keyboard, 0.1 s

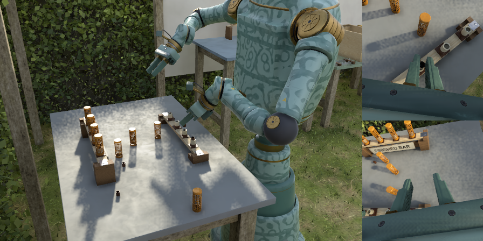R -121 439 1369, -65 65 -40, -52 2 86, 38. L 11 567 1163, -60 74 31, 45 0 89, 11. Base. Camera 661, 0 44 90, 100 0 0

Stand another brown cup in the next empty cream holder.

L> x3
